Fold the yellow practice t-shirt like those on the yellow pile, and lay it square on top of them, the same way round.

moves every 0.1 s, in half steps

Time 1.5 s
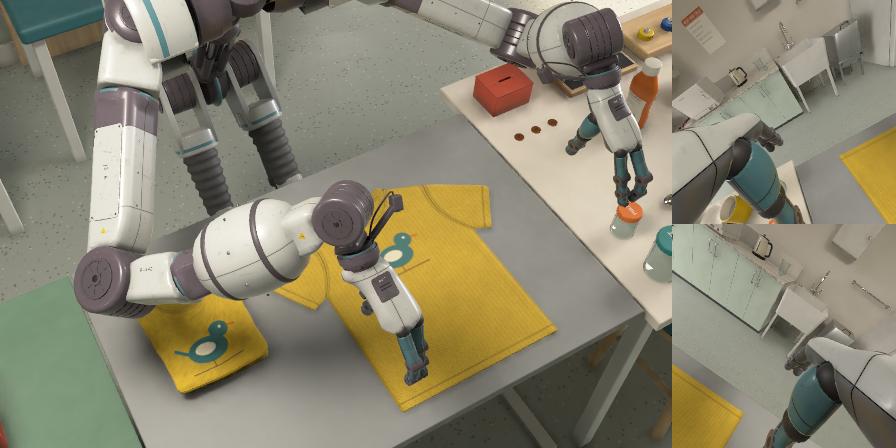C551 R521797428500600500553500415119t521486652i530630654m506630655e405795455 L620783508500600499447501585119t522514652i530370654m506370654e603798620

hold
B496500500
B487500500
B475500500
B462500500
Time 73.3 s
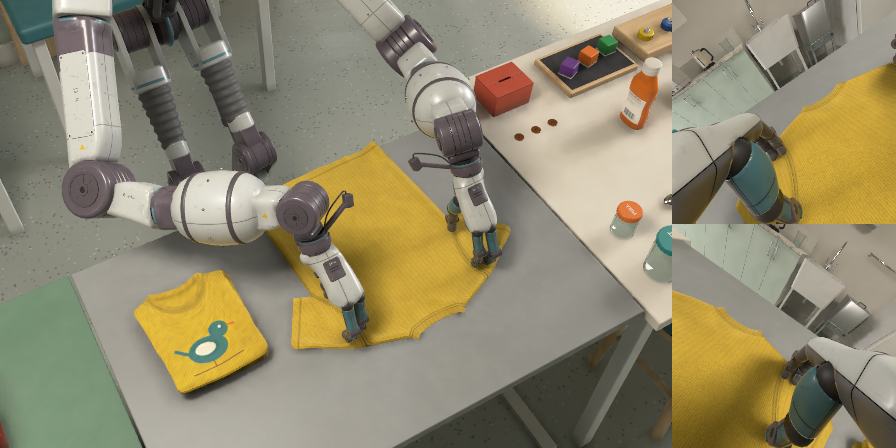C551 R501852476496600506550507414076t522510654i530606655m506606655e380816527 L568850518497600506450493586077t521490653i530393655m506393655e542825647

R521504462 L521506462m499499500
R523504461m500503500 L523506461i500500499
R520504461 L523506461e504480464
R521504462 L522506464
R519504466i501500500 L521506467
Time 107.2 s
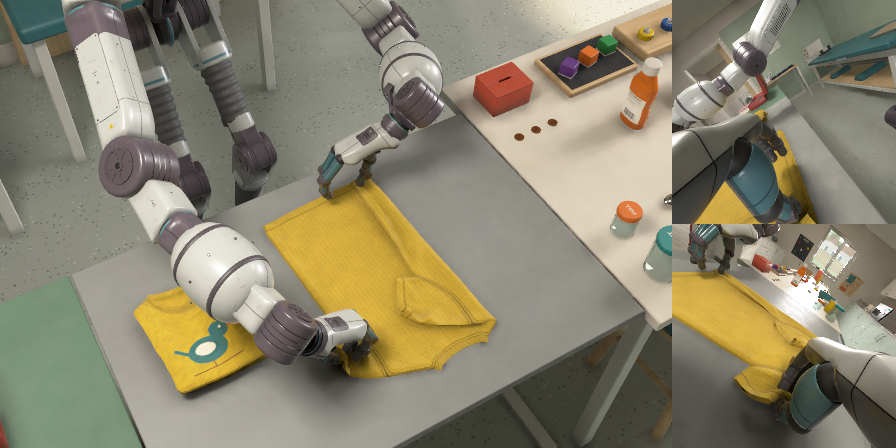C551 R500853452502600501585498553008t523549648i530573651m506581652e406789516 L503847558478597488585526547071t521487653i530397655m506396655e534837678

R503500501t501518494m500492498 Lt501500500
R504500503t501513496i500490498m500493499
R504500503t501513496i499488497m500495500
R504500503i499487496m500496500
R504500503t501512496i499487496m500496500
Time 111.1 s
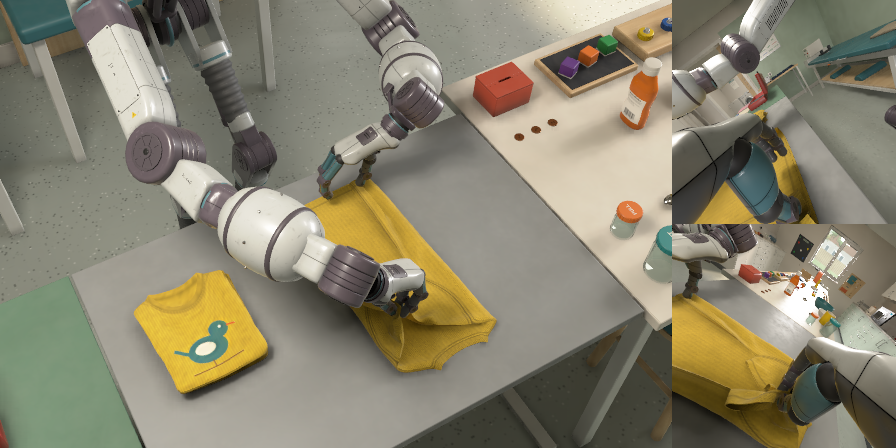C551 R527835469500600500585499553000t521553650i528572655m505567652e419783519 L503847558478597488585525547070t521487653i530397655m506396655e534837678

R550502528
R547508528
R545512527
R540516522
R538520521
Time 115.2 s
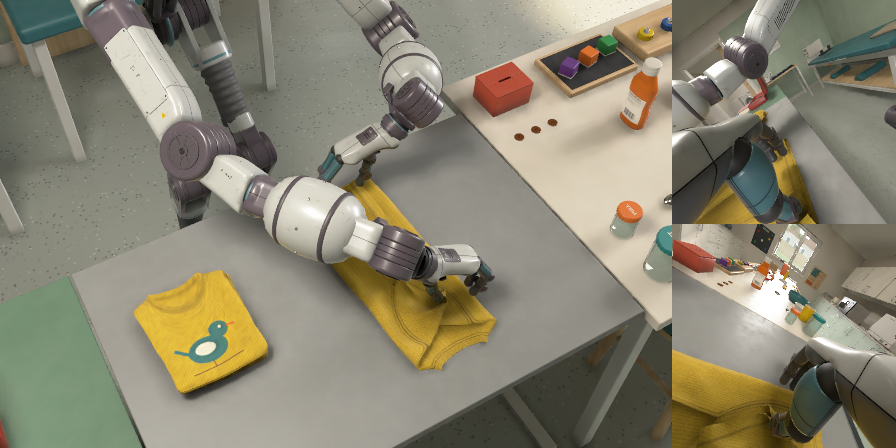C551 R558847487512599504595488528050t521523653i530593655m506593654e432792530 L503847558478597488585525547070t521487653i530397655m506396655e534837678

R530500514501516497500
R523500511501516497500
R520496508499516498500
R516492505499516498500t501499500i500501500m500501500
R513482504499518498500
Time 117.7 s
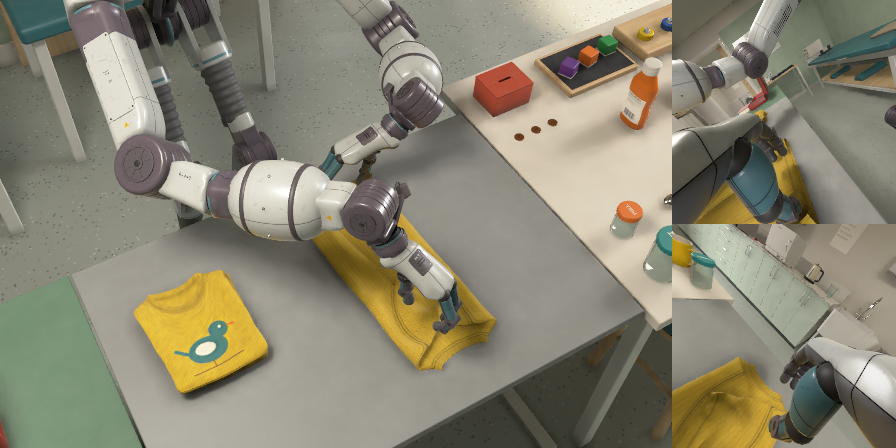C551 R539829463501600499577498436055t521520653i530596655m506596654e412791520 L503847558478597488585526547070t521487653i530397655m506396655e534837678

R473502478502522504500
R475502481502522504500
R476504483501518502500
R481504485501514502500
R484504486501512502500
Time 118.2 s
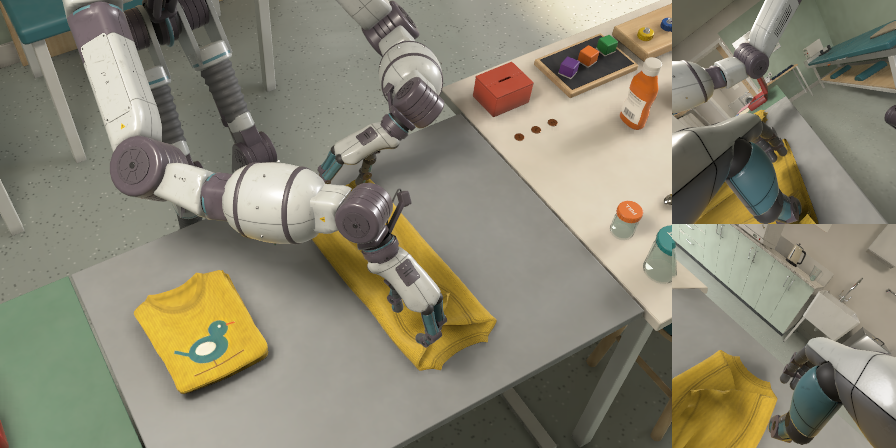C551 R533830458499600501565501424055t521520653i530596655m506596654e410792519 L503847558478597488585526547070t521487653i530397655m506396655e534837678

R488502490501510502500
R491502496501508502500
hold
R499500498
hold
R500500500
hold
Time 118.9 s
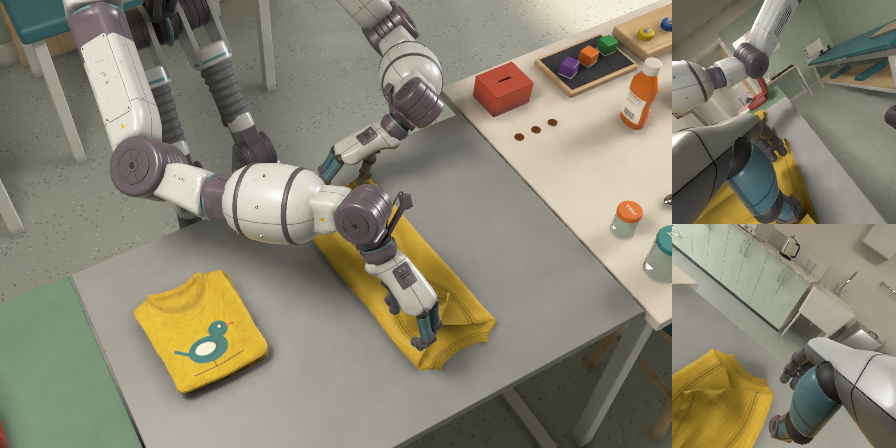C551 R532830457499600501562502421055t521520653i530596655m506596654e410792519 L503847558478597488585526547070t521487653i530397655m506396655e534837678

L500496500500498500500
L500490500
L502484499502496499500
L504480498501494497500i500501500m500501500
L507474496501492497500
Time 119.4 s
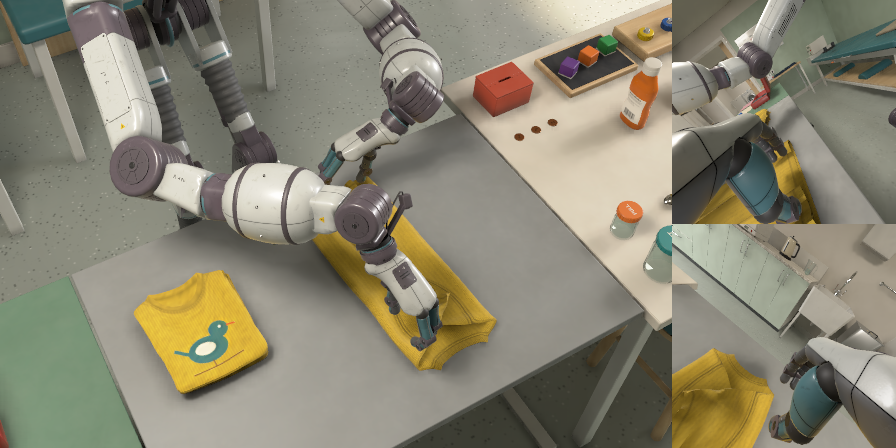C551 R532831457499600501562502421055t521520653i530596655m506596654e410792519 L504843558479597487583524550070t521487653i530397655m506397655e535837678

L509470496503490496500t500499500
L513470494503488496500
L515474490503486496500i500501500m500501500
L521476485503482496500
L529478481504480496500t500499500m500501500
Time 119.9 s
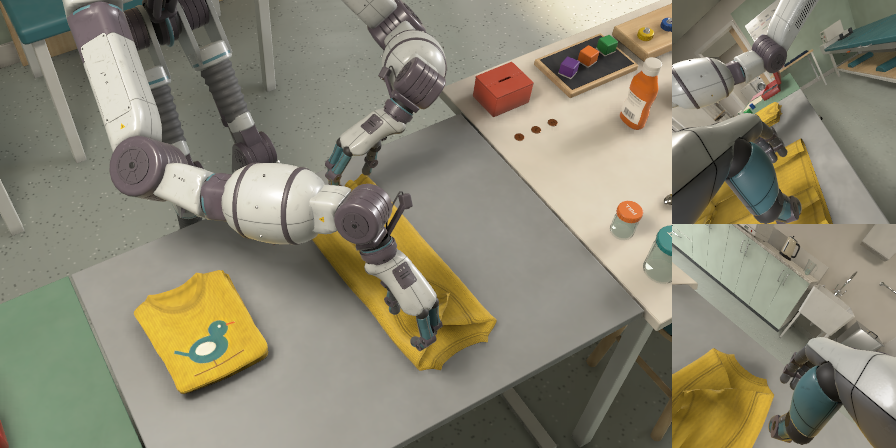C551 R532830457499600501562502421055t521520653i530596655m506596654e410792519 L508836555484598488577520561068t521487653i530398655m506398655e538834676

L540480473504476496500e505492484
L551480463504472496500t500498501i500501500m500501500e505492479
L561482456504468496500t500496500i500502499e509490473
L567484451504466496500t500499500i500501500m500501500
L571484444505464497500t500498500i500502500m500502500
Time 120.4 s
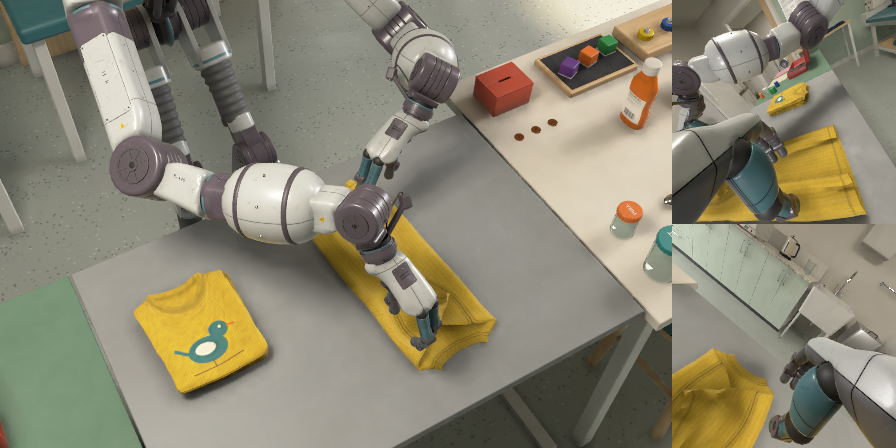C551 R532831457499600501562502421055t521520653i530596655m506596654e410792519 L523832545490599490558514580064t522484653i530400655m506399655e540832670

L572484439504464498500t500501500i499500500m500501500
L572488435504464498500
L568492435505462497500t500499500i500501500m500501500
L561492434505464497500t500499500i500501500
L553494433503466496500
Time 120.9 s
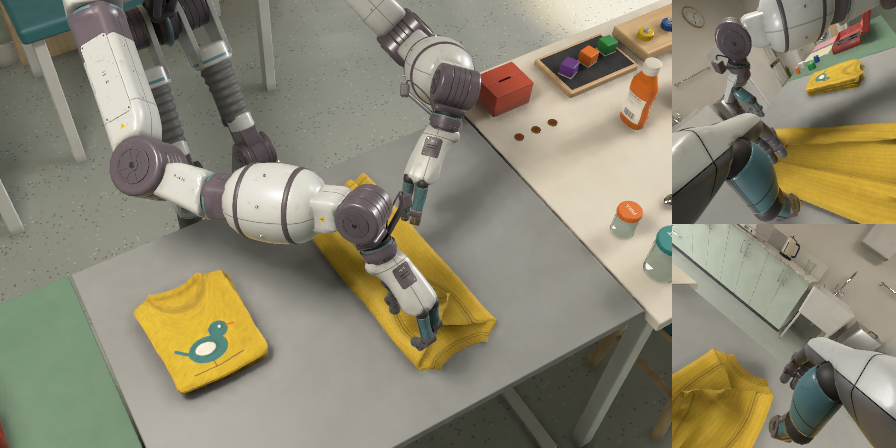C551 R532831457499600501562502421055t521520653i530596655m506596654e410792519 L541829528493599493529509595062t522483653i530401654m506401655e543827657

L548498431503468496500
L544504431504468498500e487492439
L542506427505468497500m500501500
L542510423505468497500t500499500i500501500
R500504500 L543512420504468498500t500497500i500502500m500502500
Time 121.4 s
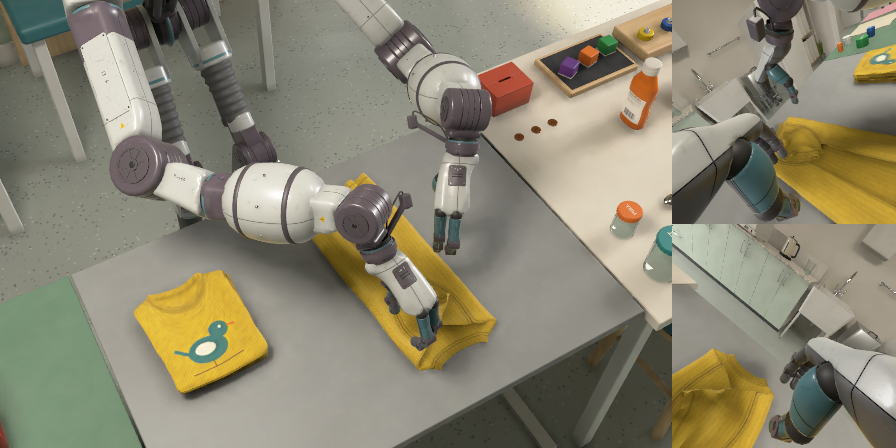C551 R532831457499600501562502421055t521520653i530596655m506596654e410792519 L553830510495600496501504600061t522483653i529401654m506402655e541824640

R502506499t500499500m500501500 L543516420504468498500t500499500i500501500m500501500
R504510498501500497500 L542518423504468498500
R504514498i500501500 L540520424504470498500
R504520498502502499500 L537522427504472498500
R505522497502502499500e503502501 L534522434504472498500
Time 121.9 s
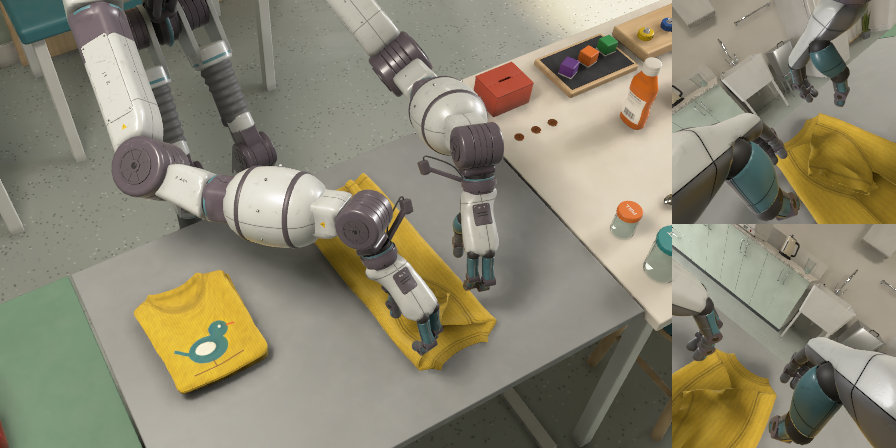C551 R533834457500600502561502421057t521520653i530597655m506597654e411793520 L564835490494600499474499597059t522482653i529402654m506402655e536817622

R506524499501502497500 L529522443501474497500i500501500
R505526497t500499500m500501500 L525524452501478497500
R506526499501500497500 L519522461499482498500
R506526499 L512524471499486498500t500499500
R506528499501502497500 L510528479499488498500
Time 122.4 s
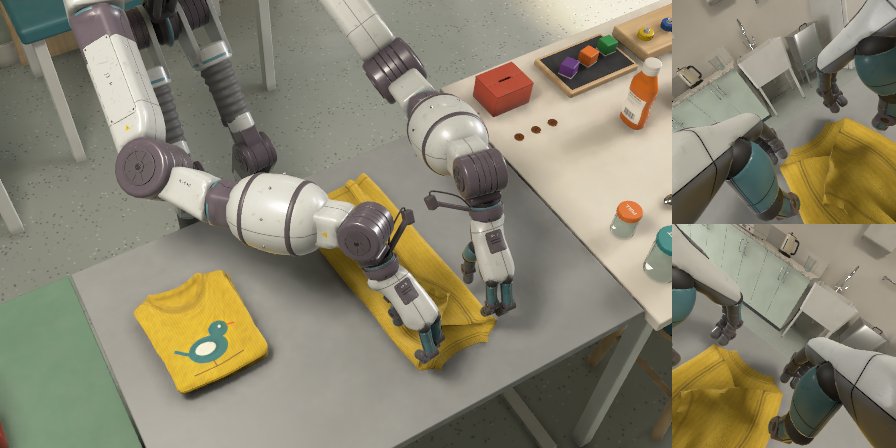C551 R534841456501600503561502421058t521519653i530597655m506597654e412795521 L569841480494600500458497591059t522482653i529403654m506402655e532812611

R507526496501504497500 L507530483499490498500
R505528497 L505528488499492498500
R505526497502502499500 L501526493499494498500
R504526498 L499522498
R502524499 L500520500
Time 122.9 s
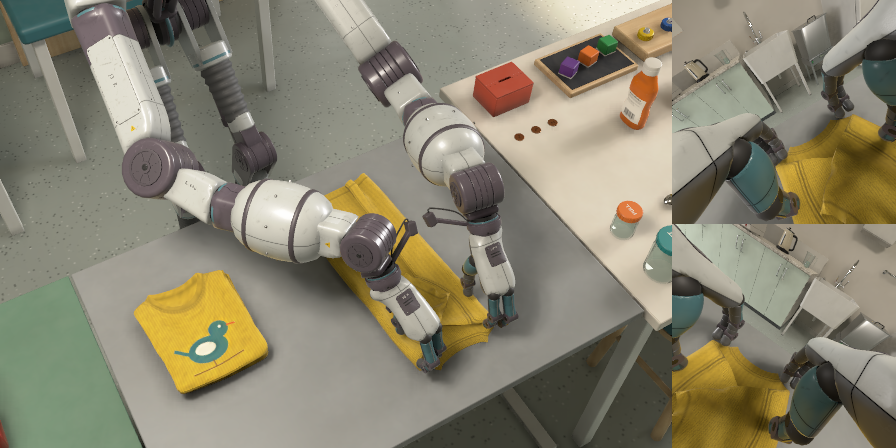C551 R535848456503600505559502419058t521519653i530597655m506598654e414797523 L570848478494600499453498588058t522481653i529403654m506402655e530813609

R501520502 L500518500
R500518500 L500514500
R500516500 L500512500
R500514500 L500508500
R500510500 L498508501
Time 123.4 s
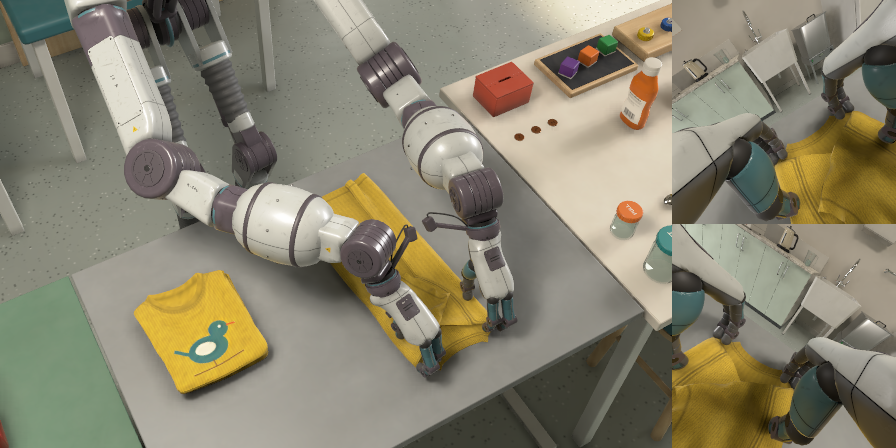C551 R536852456503600504559502419058t521519653i530597655m506598654e415799524 L571851478494600499453498588058t522481653i529403654m506402655e529814609

R500506500 L500506500
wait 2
Lt500501500
hold
Rt501502500i500499500m500498500 Lt500499500i500502500m500502500
R498502501t501504500i500497500m500499500 L499504503t500493500i500504500
Rt501512499i500492499m500496499 Lt501484498i500510499m500505499
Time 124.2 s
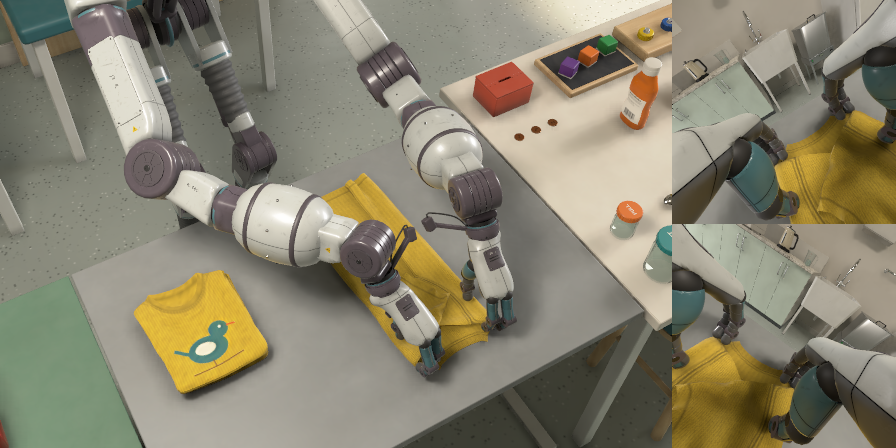C551 R535852456503600504559502419054t521521653i530595655m506596654e414799525 L570851478495600499453498588053t522478653i529406654m506404654e529814609

R499504503t502523496i500485497m500493498 L497504504t502473495i500516497m500509498
R499502503t502531493i500480496m500488498 L497504504t502470492i500519496m500512497
R497502504m500490498 L499504503t501481495m500510498
Rt500509498i500493499m500493499 L499500503t500494499i500506500m500506500
R497500504t499497502i500500501m500496500 L497500504t499505502i500499501m500501501
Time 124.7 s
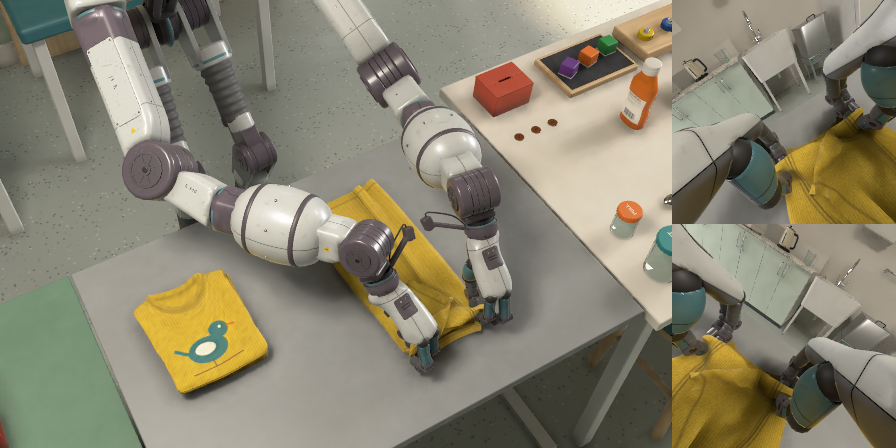C551 R535853457503600504559502419009t523550648i530575651m506583652e413800525 L570851479494600499453498588010t523451648i529424652m506418652e529815610

R497500504t499494503i500502502m500498501 L498500505t498513504i500493502m500497502
R497502504t499491503i500504502m500500502 Lt498519505i501489502m500495502
R499502503t499488503i500506502m500502502 L499502503i501493502m500498502
R497502504t499486503i500508501m500503501 L497502504t499511502
R497502504t499491502i500504501m500501500 L498504505t500503501
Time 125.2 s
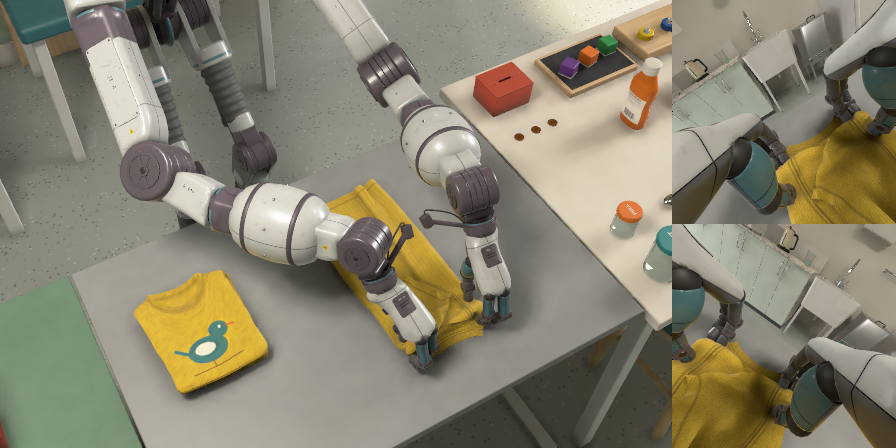C551 R534852458503600504559502419029t522535652i530584654m506585654e412800524 L569851480495600499453498588035t521470653i530414654m506414655e529816611

R497502504t499494502 L498506505t500498500
Rt500499501m500499500 L497506504t501490499i499503499m500502499
R497504504t500501500m500501500 L497506504t502481496i499510498m500506498
R497504504t501510498i500494499m500498500 L498506505t503472491i499517495m500509496
R497504504t502521494i500487496m500494498 Lt503473490i500517495m501510497
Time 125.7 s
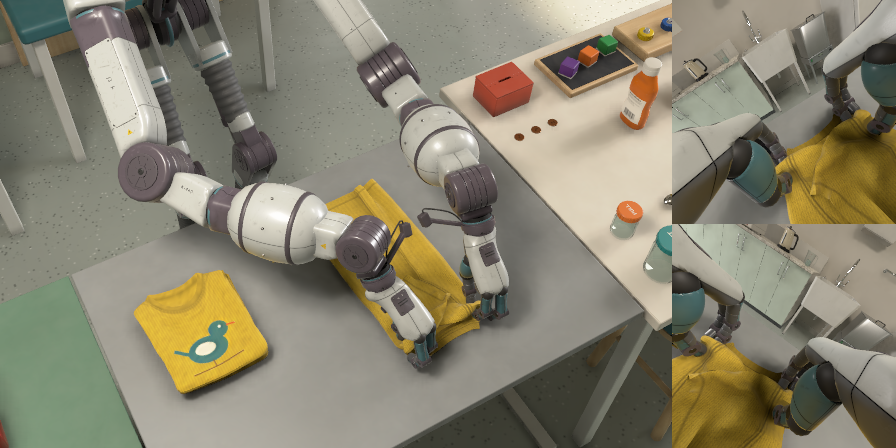C551 R533852459503600504559502419023t522539652i530580654m506584654e411801524 L569851481494600499453498588006t523449649i529425652m506422652e529817613

R497504504t503530490i500481494m501490497 L499502503i500513496m501508498
R497502504t503525491i500484495m501491497 L499500503t501484494
Rm500493498 L498500505t501483494i500514496m500505499
R496502502i499487496m500494499 Lt501482493i500515495m500505499
R497502504t502517493i499486495m500494499 L499502503t501482493i500516495m500506499
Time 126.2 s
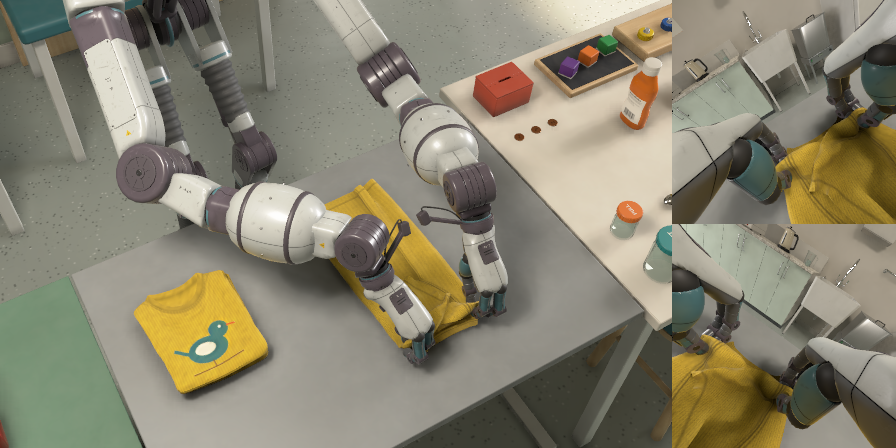C551 R533853460503600504559502419001t523553649i530573652m506574652e410802524 L568851482495600499453498588002t524448649i530424653m506426652e529818614

R497502504t502518493i499485495m500494499e492498497 L497502504t501481492i499517494m500507498
R497502504t502519492i499484494m500494498e492498497 L498502505i499518494
R497502504t502519492i499483494e493500499 Lt501480492m500507498
R497504504t502520492m500494498 L499502503
R497502504i500482494 L497502504t501479491i500519494
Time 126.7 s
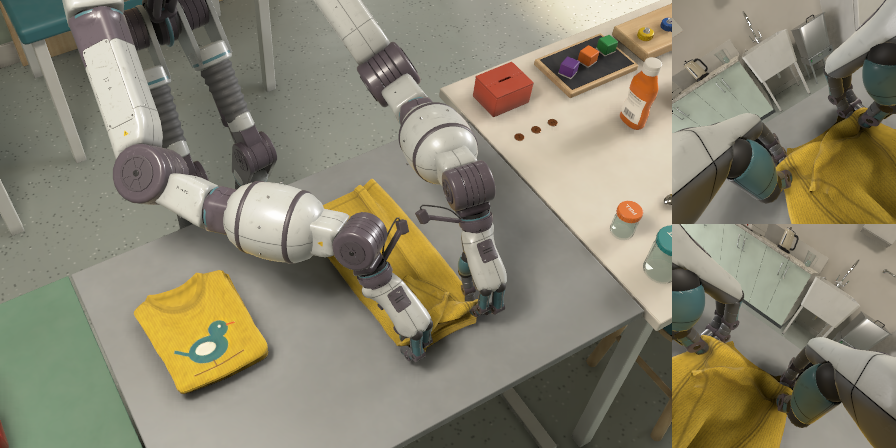C551 R532852461503600504559502419000t523553650i529574653m506572652e409802524 L568851483494600499453498588002t524448650i529424654m506427653e529818614

R497504504m501494498 L497504504t502478490m500508497
R497504504t502521491i500481493m501493498 L497504504i500520493
Ri499481493 L497504504
R499504503t502522490 L499504503t501477490i500520492m501507497
Ri499480493m500493497
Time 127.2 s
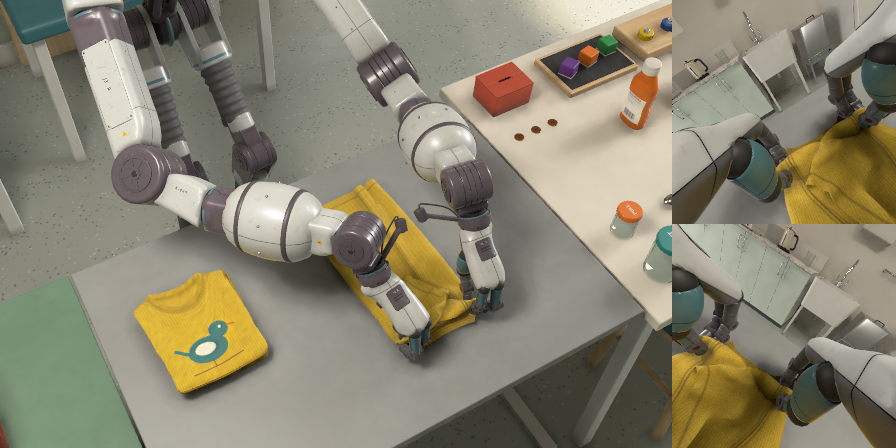C551 R532852461503600504559502419000t522553650i530573654m506571653e408802524 L567851483495600499453499588001t524448650i529425654m506429653e529819616

hold
hold
Rt503523490m501493497 Lm500508497
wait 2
Rt502524490i498480492m500492497 Lt501476490
hold
Rt502524489 Li500521492
Ri498479492
Lt501476489m501508496
Li499522492
hold
Rt503525488m501492496
hold
Lt501475489
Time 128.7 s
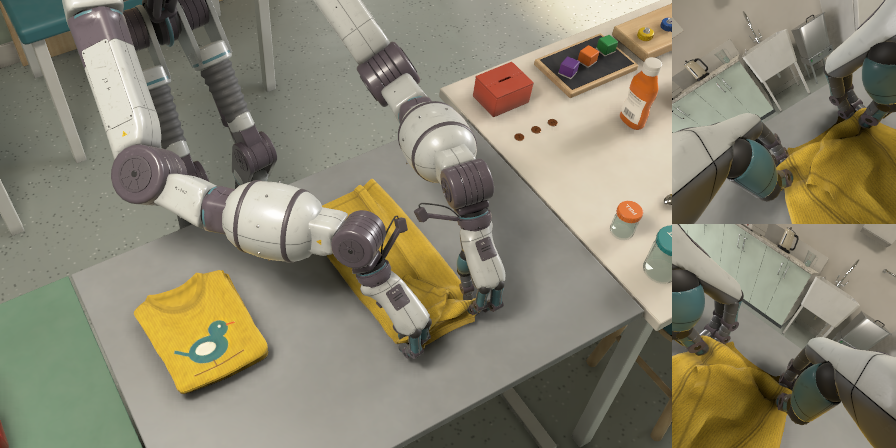C551 R532852462503600504559502419000t522553651i531572655m506570653e408802524 L567851484495600499453499588000t525448651i531425655m506429653e529819616

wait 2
R499502498 L500502500m501509497
R499498498 L500496500
R500492500 L500490500
R501486502499500498500 L500484500i498523491
R499478503i499479491 L498478501m500508496
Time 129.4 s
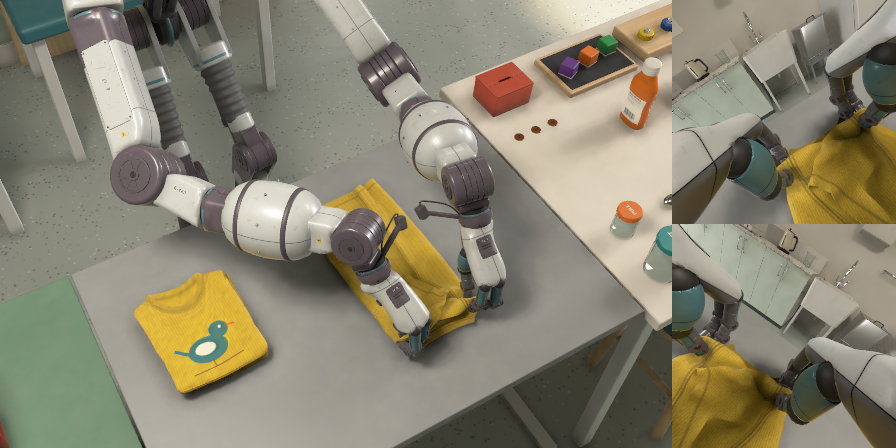C551 R532850462504600504559501419000t522553651i531572655m507570653e407802523 L567849484494600499453498588000t525448651i531425655m506430654e530819616

R496474504 L496474504499500498500t500474488
R495468507497500499500 L495470507496500497500
R494466510496500497500t502525489 L494468510m501508496
R493462517496500496500 L490464516495502498500
R488460521494500496500 L488458520494502496500
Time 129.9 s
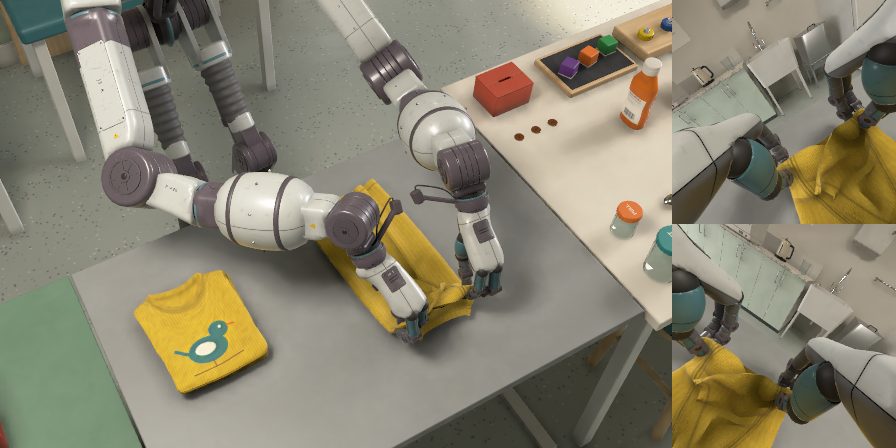C551 R530841464506600501559497419000t523553651i532572655m507570653e403802522 L565840486497600495453503588000t525448651i531425655m506430653e531820618

R482460527491498496500i497479491e464502491 L485460528491500496500
R482458531490498494500e458504492 L481458530490500494500
R477462534490500494500 L478462536488502495500
R477466539489500492500 L477464539488502495500
R475466539488498490500 L476466541487500493500
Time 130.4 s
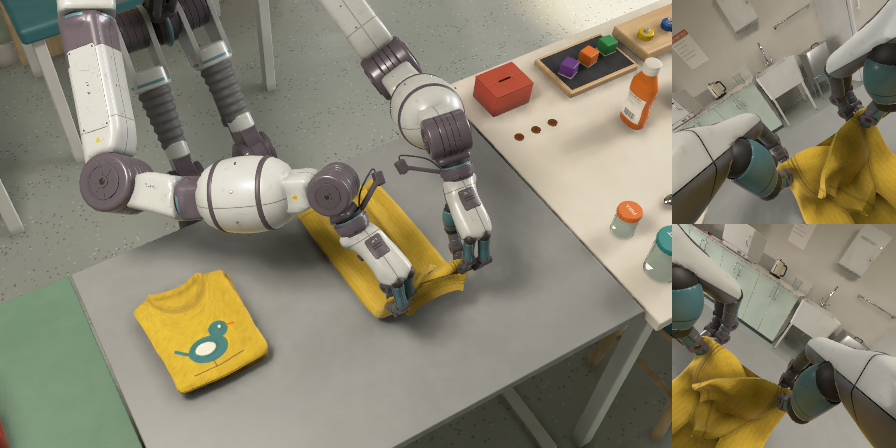C551 R525831473513599491559485420000t522553651i530572655m506570653e392804521 L560830495502599485454514588000t525448651i531425655m506430654e532825628

R473468545487498491500 L472468543485500492500
R470472547487498491500 L471470548485502492500
R470474551486500489500e449518505 L470474551485502492500e501528564
R468478552486500489500 L470478551483502493500
R469482554484498490500 L468482552482502491500
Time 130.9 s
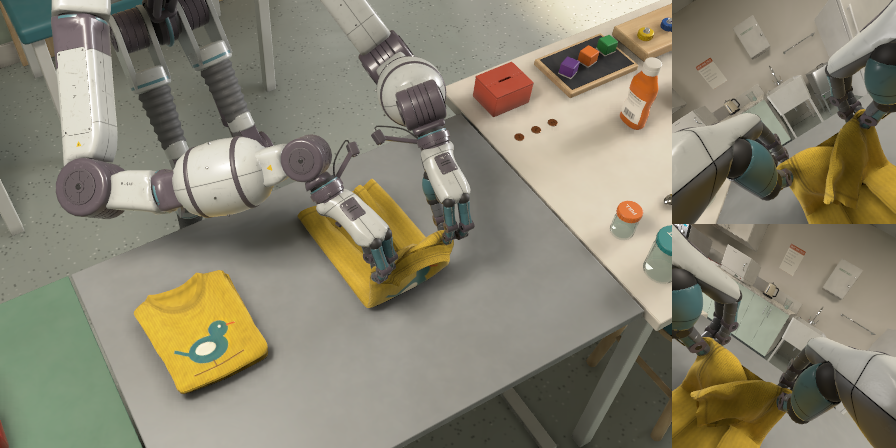C551 R517823485523595478557469424000t522553651i530572655m506570653e379810522 L553822507510595470457531585000t525447651i531425655m506430654e531833644

R467488555483498488500 L467488555482502491500
R467492555483498488500 L467490555482502491500
R467496555483498488500e450528521 L467494555482502491500
R467498555483500488500e451526522 L467498555481500489500
R467504555483500488500e453530526 L467504555479500490500
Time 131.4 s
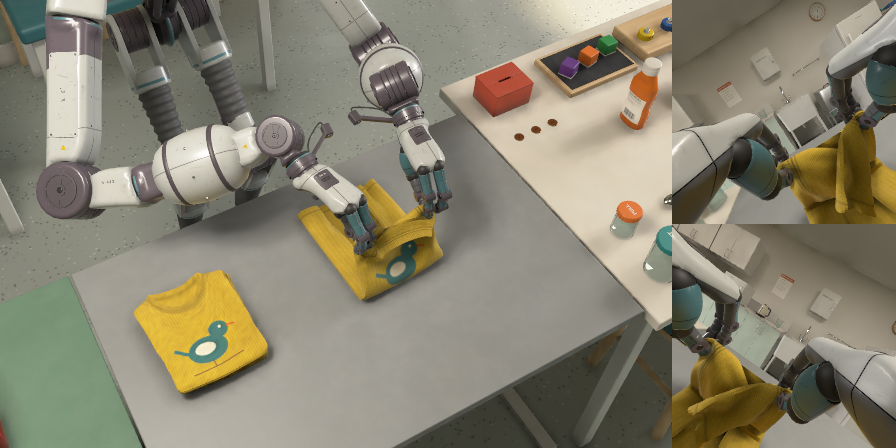C551 R509821499533587464553451431000t522553651i530572655m506570653e366817528 L544819521518587454461549578000t525447651i531424655m506430654e526842663

R468506552483500488500e453532531 L469506554480502492500
R470512551485498488500e454532534 L468512552482502491500
R469516549485498488500e455530536 L471514548482500491500
R471522548486500489500e458532537 L470520547485500492500
R473522545486500489500e461530538 L471522546485502492500
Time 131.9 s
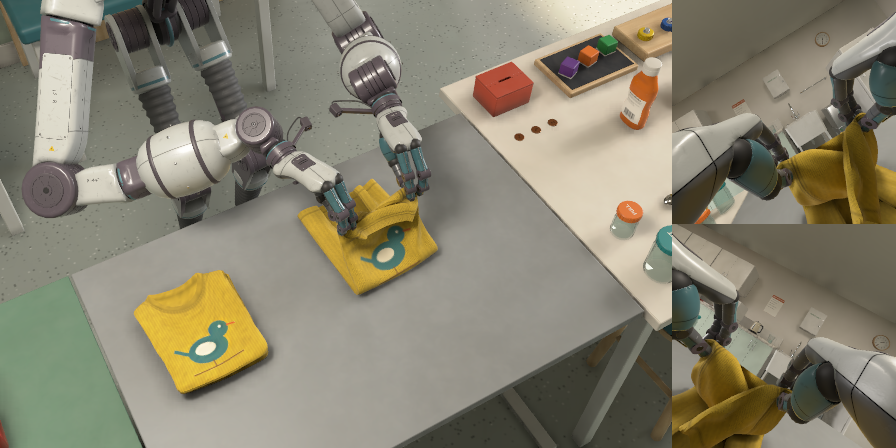C551 R501823511543577453548436439000t522554651i530572655m506570653e354825536 L536822533524577441467563570000t525447651i531424655m506430653e514849684

R476526541487500491500e463528537 L474526542485502492500
R477530539487500491500e463526539 L477530539486500494500
R479534533489500492500 L479534533488500495500
R481536530489500492500 L481534530488500495500
R486536525490500494500 L486536525491500496500
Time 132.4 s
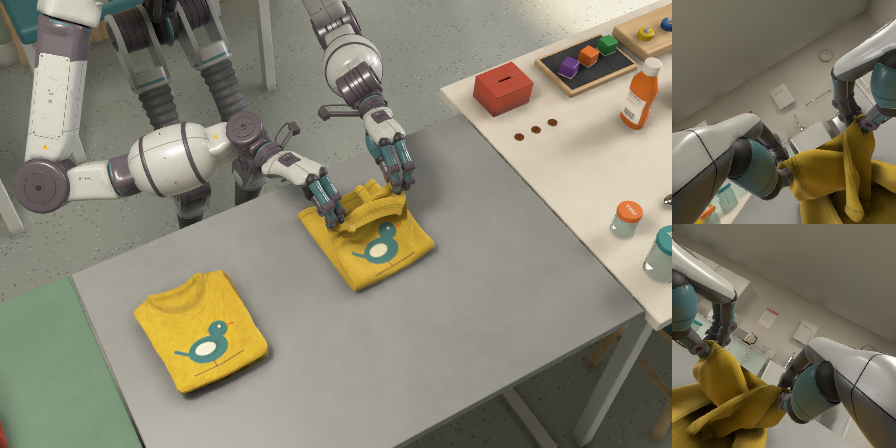C551 R495831520549568445543427447000t522554651i530572655m506570653e345832546 L531829542528568433471573562000t525447651i531424655m506430653e500853700

R488536521493500495500 L488536521492500497500
R492534515 L490532516494500496500
R492532511496500497500e487508513 L492532511496500497500
R495526507 L495528507497500499500
R496526504497500499500 L498526505497500499500
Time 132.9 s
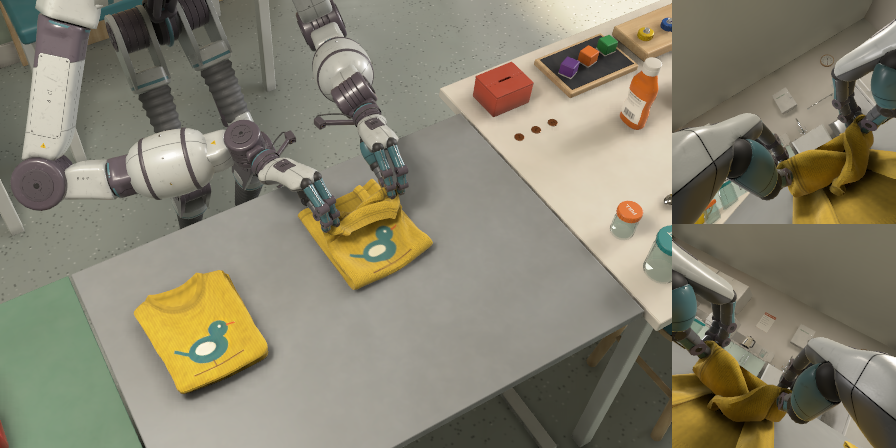C551 R493838523550565443541424449000t522554651i530572655m506570653e341835551 L529837545529565430472576559000t525446651i531424655m506430653e489855707

R499522503 L497520504
R499520503 L499520503
R498516501499500498500 L498516501
R500512500 L500512500
R500506500 L500506500
